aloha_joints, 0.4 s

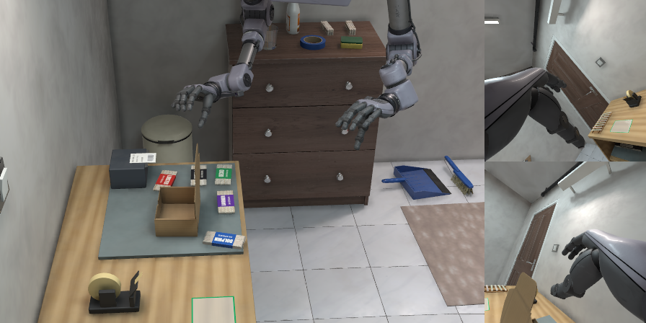R joints -43 -6 115 20 30 -6, 322 -288 291, 90 -5 -43, 38 -36 85, 65, tips 15 7 125, 24 87 126, 5 87 125, -14 88 122, -37 88 109. L joints -22 11 129 69 -30 -58, 442 162 346, 69 -39 -61, -49 36 -79, 96, tips 15 12 123, 26 -105 124, 5 -106 125, -16 -106 122, -40 -102 103. Torso joints 678. Base. Camera 2029 183 1261, -83 -16 -54, -19 98 0
[-0.381, 0.197, 2.248, 1.202, -0.515, -1.008, 1.00, 0.015, 0.012, 0.123, 0.026, -0.105, 0.124, 0.005, -0.106, 0.125, -0.016, -0.106, 0.122, -0.040, -0.102, 0.103, -0.747, -0.101, 2.012, 0.357, 0.526, -0.106, 0.68, 0.015, 0.007, 0.125, 0.024, 0.087, 0.126, 0.005, 0.087, 0.125, -0.014, 0.088, 0.122, -0.037, 0.088, 0.109, 0.678, 0.000, 0.000, 0.000]

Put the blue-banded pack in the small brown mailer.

[-0.380, 0.192, 2.247, 1.201, -0.519, -1.009, 1.00, 0.015, 0.012, 0.123, 0.026, -0.105, 0.124, 0.005, -0.106, 0.125, -0.016, -0.106, 0.122, -0.040, -0.102, 0.103, -0.747, -0.096, 2.014, 0.366, 0.526, -0.114, 0.68, 0.015, 0.006, 0.125, 0.024, 0.087, 0.125, 0.005, 0.087, 0.125, -0.015, 0.088, 0.122, -0.036, 0.088, 0.110, 0.678, 0.026, 0.121, -0.107]
